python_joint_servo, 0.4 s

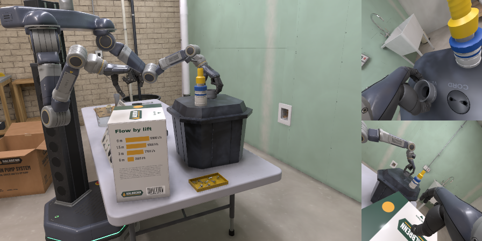R joints 44 14 -26 127 55 -91 -32, 420 -141 935, 30 29 -91, 66 63 42, 67, tips 15 6 125, 24 88 125, 7 87 125, -10 40 66, -21 39 59. L joints 32 55 -38 66 36 -74 -7, 655 271 856, 0 1 -100, -98 21 0, 52, tips 15 -13 124, 24 -80 125, 6 -80 125, -10 -41 61, -22 -40 55. Torso joints 510. Base. Camera 978 -1086 1107, -33 90 -28, 94 33 -4
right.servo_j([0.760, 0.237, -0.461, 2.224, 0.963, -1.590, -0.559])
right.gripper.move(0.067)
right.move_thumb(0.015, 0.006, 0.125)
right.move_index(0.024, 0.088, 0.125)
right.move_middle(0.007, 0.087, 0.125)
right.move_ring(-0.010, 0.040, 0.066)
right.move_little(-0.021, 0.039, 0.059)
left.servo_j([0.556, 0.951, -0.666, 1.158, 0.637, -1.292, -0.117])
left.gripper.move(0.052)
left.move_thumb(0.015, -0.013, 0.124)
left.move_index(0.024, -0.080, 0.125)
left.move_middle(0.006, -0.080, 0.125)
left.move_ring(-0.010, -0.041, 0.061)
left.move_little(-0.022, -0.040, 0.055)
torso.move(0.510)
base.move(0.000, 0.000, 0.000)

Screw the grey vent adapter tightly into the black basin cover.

right.move_thumb(0.016, 0.005, 0.124)
right.move_index(0.024, 0.087, 0.126)
right.move_middle(0.006, 0.087, 0.124)
left.servo_j([0.495, 1.162, -0.592, 0.682, 1.128, -1.445, -1.098])
left.gripper.move(0.037)
left.move_thumb(0.015, -0.017, 0.124)
left.move_index(0.024, -0.077, 0.125)
left.move_middle(0.006, -0.077, 0.124)
left.move_little(-0.021, -0.040, 0.055)
